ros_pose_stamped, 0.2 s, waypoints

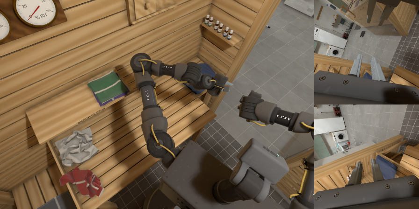R 586 75 428, 82 7 -57, -57 -4 -82, 24. L 576 197 431, 73 -49 -48, -57 -4 -82, 24. Base. Camera -140 128 1189, 42 33 -85, 64 -77 2
right_pose: {position: {x: 0.5856, y: 0.0750, z: 0.4281}, orientation: {x: -0.651, y: 0.600, z: -0.313, w: 0.343}}
right_gripper: {position: 0.0240}
left_pose: {position: {x: 0.5763, y: 0.1971, z: 0.4307}, orientation: {x: -0.535, y: 0.674, z: -0.486, w: 0.154}}
left_gripper: {position: 0.0245}
base: {forward: 0.0000, left: 0.0000, turn_left: 0.000}

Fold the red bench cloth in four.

right_pose: {position: {x: 0.5869, y: 0.0751, z: 0.4272}, orientation: {x: -0.651, y: 0.600, z: -0.313, w: 0.343}}
left_pose: {position: {x: 0.5776, y: 0.1974, z: 0.4299}, orientation: {x: -0.536, y: 0.674, z: -0.485, w: 0.154}}
base: {forward: -0.0517, left: 0.0000, turn_left: 0.000}
